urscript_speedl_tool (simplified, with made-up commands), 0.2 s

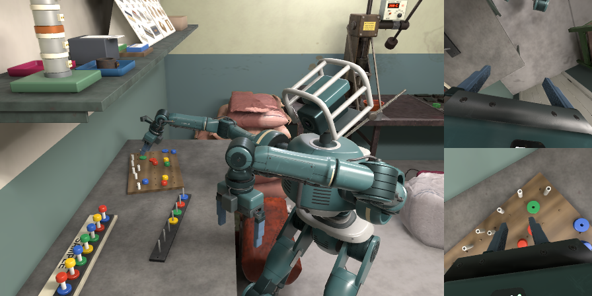R -376 667 1519, -48 86 16, 28 -2 96, 45. L 40 520 691, 0 100 0, 70 0 -72, 110. Base. Camera 752, 0 40 92, 100 0 0

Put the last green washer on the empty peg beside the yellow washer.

right: speedl(in_tool([0.096, 0.154, 0.080, -0.01, 0.21, 0.04]), a=5)
right: rq_move(151)
left: speedl(in_tool([0.000, 0.000, 0.000, 0.00, 0.00, 0.00]), a=5)
left: rq_move(0)
set_base([0.000, 0.000, 0.00])
